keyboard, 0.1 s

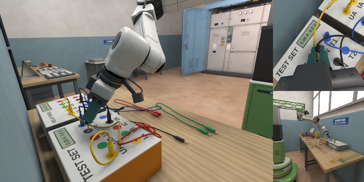R -146 191 380, -57 82 5, 9 1 100, 11. Base. Camera 335, -2 31 95, 100 6 0

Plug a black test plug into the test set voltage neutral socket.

> f4 x11
